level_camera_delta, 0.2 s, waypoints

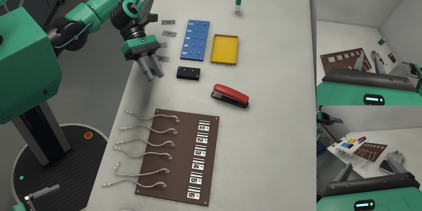R -312 932 359, 77 33 55, 53 17 -83, 110. L -62 822 722, 42 47 -78, -70 -37 -61, 33. Camera 1162, -5 80 59, 100 6 0

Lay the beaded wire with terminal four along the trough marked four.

R500501498 L493516482500495515500
